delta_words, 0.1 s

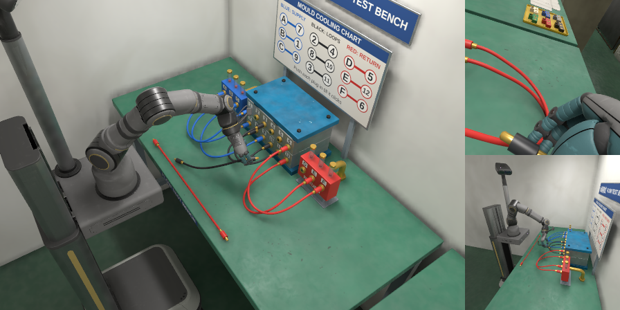R 51 1050 997, 34 92 17, 14 13 -98, 11, tips 14 28 104, 20 53 105, 5 51 105. Base. Camera 1190, 0 72 69, 100 0 0

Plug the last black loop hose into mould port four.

R right 17 up 16 away 54 tipaway 2 ccw 9 close 11t502516494i498490497m500494497 B500500500
